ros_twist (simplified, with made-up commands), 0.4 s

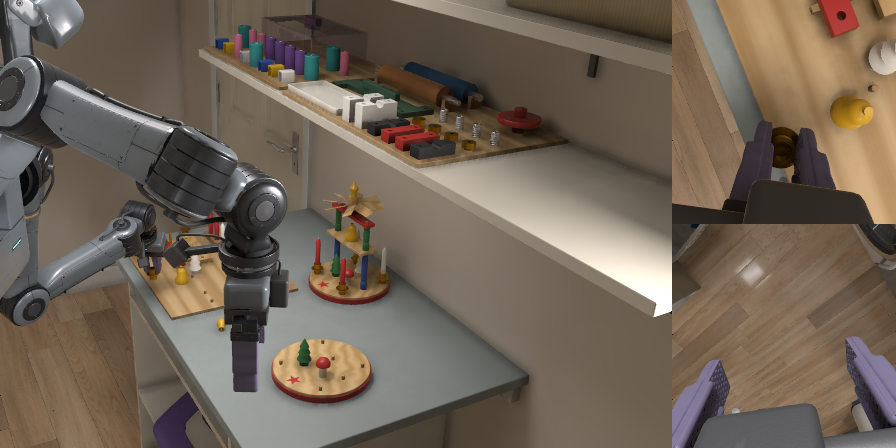R 540 -374 503, 0 0 -100, 0 -100 0, 94. L 182 674 75, 3 44 -90, 100 -5 0, 20. Base. Camera 617 -1176 1043, 3 91 -41, 100 -1 4

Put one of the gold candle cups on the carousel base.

right_twist: {linear: {x: 0.000, y: 0.000, z: 0.000}, angular: {x: 0.00, y: 0.00, z: 0.00}}
right_gripper: {position: 0.094}
left_twist: {linear: {x: 0.167, y: -0.108, z: 0.051}, angular: {x: -0.03, y: -0.11, z: -0.28}}
left_gripper: {position: 0.017}
cmd_vel: {linear: {x: 0.000, y: 0.000}, angular: {z: 0.000}}
